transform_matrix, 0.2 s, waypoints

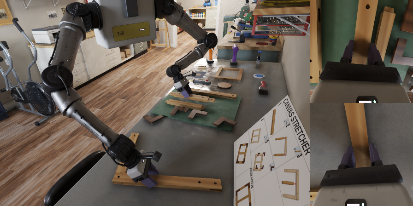R 602 -229 24, 35 43 -83, 77 -64 0, 39. L 212 273 59, 49 28 -83, 50 -87 0, 39. Camera 1041 -433 615, -76 42 -49, 52 85 -8
right matrix: 0.534 0.769 0.352 0.602 0.639 -0.639 0.427 -0.229 0.553 -0.003 -0.833 0.024; gripper: 0.039
left matrix: 0.718 0.498 0.486 0.212 0.413 -0.867 0.278 0.273 0.560 0.001 -0.828 0.059; gripper: 0.039

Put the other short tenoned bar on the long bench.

right matrix: 0.534 0.768 0.354 0.602 0.637 -0.640 0.430 -0.229 0.557 -0.004 -0.831 0.024; gripper: 0.000
left matrix: 0.739 0.452 0.500 0.230 0.375 -0.892 0.253 0.264 0.560 0.001 -0.828 0.082; gripper: 0.029
